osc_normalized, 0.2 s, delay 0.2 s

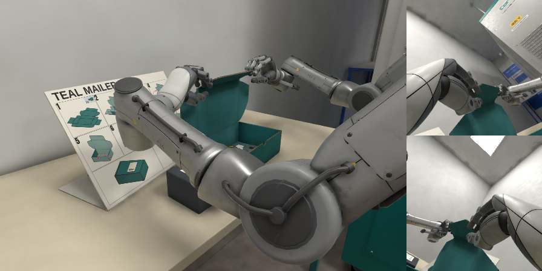R 635 -234 248, 15 94 -29, 1 29 96, 7, tips 17 39 134, 25 63 135, 6 62 135, -12 60 131. L 646 34 246, 7 -95 -29, 2 29 -96, 9, tips 16 -38 134, 24 -63 135, 7 -62 135, -12 -59 131. Base. Camera 252 580 372, 56 -75 -36, -81 -59 -1

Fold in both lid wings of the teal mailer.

[0.017, -0.051, -0.057, -0.300, -0.176, -0.069, 0.67, -0.002, -0.010, -0.005, -0.001, 0.013, -0.006, 0.000, 0.011, -0.005, 0.006, 0.013, 0.002, 0.026, 0.044, -0.055, 0.271, -0.195, 0.060, 0.61, -0.001, 0.015, -0.005, 0.000, -0.019, -0.003, 0.000, -0.014, -0.005, 0.000, -0.014, 0.001, 0.000, 0.000, 0.000]
